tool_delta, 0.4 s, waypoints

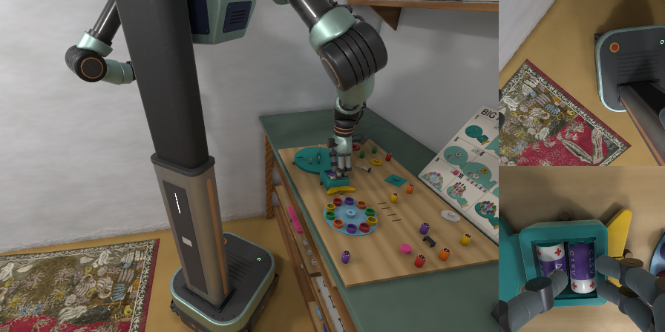R 282 536 779, 0 100 0, 15 0 -99, 23, tips 0 -21 145, 12 20 147, -12 20 147. L -332 497 1133, 0 100 0, 74 0 -67, 126, tips 0 75 145, 12 -74 147, -12 -74 147. Base. Camera 608, -2 54 84, 100 4 0

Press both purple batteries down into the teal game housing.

R502486500500500499486t500505499i500496499m500495499 L499500501500500500500 B500500500
